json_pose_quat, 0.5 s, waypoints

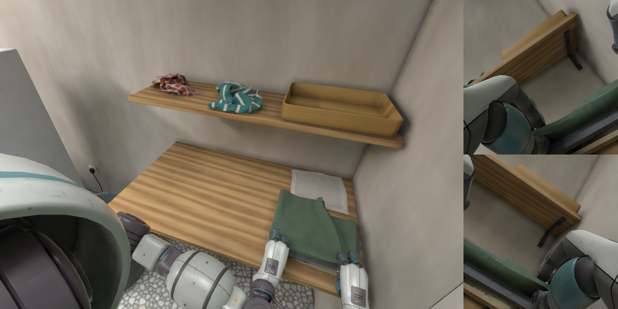R 605 -506 832, 80 18 -57, 55 12 82, 2, tips 22 50 152, 29 73 154, 6 72 154. L 567 -313 832, 81 17 -55, -54 -13 -83, 1, tips 22 -51 152, 29 -72 155, 6 -71 154. Base. Camera 99 -389 1504, 71 42 -57, 52 -85 2
{"right": {"position": [0.605, -0.506, 0.832], "rotation": [0.289, 0.555, 0.689, 0.365], "gripper": 0.002, "thumb": [0.022, 0.050, 0.152], "index": [0.029, 0.073, 0.154], "middle": [0.006, 0.072, 0.154]}, "left": {"position": [0.567, -0.313, 0.832], "rotation": [0.365, -0.688, 0.550, -0.299], "gripper": 0.001, "thumb": [0.022, -0.051, 0.152], "index": [0.029, -0.072, 0.155], "middle": [0.006, -0.071, 0.154]}, "base": [0.000, 0.000, 0.000]}

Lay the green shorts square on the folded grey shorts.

{"right": {"position": [0.605, -0.506, 0.830], "rotation": [0.292, 0.558, 0.685, 0.366], "gripper": 0.011, "thumb": [0.021, 0.042, 0.153], "index": [0.030, 0.074, 0.154], "middle": [0.006, 0.074, 0.154]}, "left": {"position": [0.567, -0.313, 0.828], "rotation": [0.361, -0.690, 0.554, -0.293], "gripper": 0.015, "thumb": [0.021, -0.038, 0.154], "index": [0.030, -0.074, 0.155], "middle": [0.006, -0.075, 0.155]}}
